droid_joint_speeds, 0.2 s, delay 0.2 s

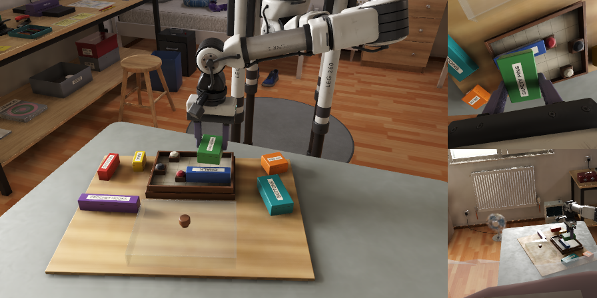R joints -47 108 92 128 77 76 -86, 598 -120 116, 0 -1 -100, 10 -99 1, 54. Torso joints 600. Base. Camera 1329 92 613, -80 -20 -56, -24 97 1

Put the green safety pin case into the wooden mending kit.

[-0.06, 0.00, 0.02, 0.10, 0.04, -0.05, -0.16, 0.61, 0.000, 0.000, 0.000, 0.00]
